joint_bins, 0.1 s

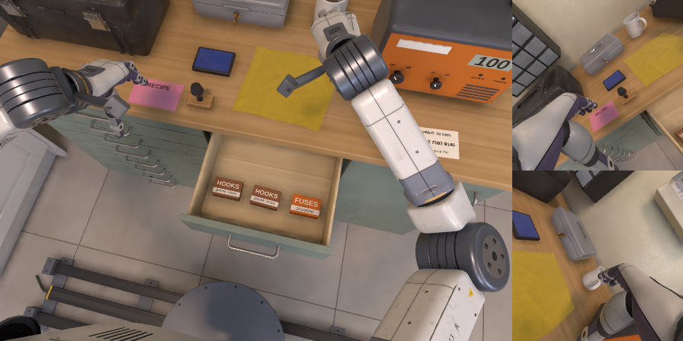R joints 63 32 -51 95 36 -70 15, 694 -139 324, 35 -14 -93, 84 49 24, 96, tips 15 -12 123, 21 106 124, 4 106 125, -13 107 122, -28 104 102. L joints 55 50 -40 129 51 -103 56, 490 210 333, 0 0 -100, -100 0 0, 96, tips 15 12 123, 21 -106 124, 4 -106 125, -13 -107 122, -28 -104 102. Torso joints 663. Base. Camera 225 -125 890, 32 11 -94, 23 -97 -4

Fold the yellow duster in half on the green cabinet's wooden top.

129 127 128 127 133 119 141 255 128 128 128 128 128 128 128 128 128 128 128 128 128 128 128 128 128 128 128 128 128 128 255 128 128 128 128 128 128 128 128 128 128 128 128 128 128 128 127 128 128 128
